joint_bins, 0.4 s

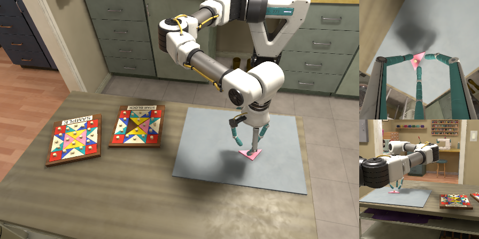R joints 103 27 -94 77 -83 91 39, 606 -62 54, -1 -1 -100, -98 -19 1, 38, tips 0 -26 199, 21 13 199, -22 13 199. Torso joints 287. Base. Camera 1143 -126 758, -65 -21 -73, -23 97 -7

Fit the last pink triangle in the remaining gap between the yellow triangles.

126 124 128 126 127 126 129 55 128 128 128 128 128 128 128 128 128 128 128 128 128
